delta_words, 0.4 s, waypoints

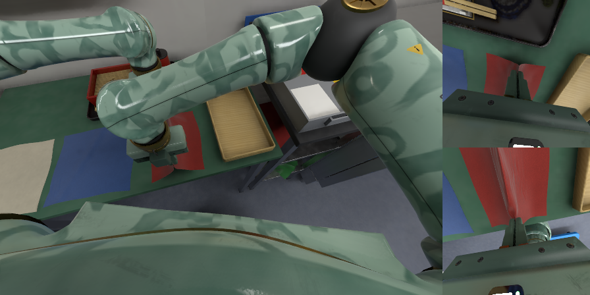R -133 377 144, -1 100 0, 97 1 24, 2. L -181 378 332, 0 100 -1, 97 0 26, 2. Base. Head 6 64. Camera 441, 0 90 44, 100 0 0

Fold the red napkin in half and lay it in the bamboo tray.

R right 10 up 40 away 5 tipaway 0 close 1 L right 10 up 40 away 5 tipaway 0 close 1 E500499
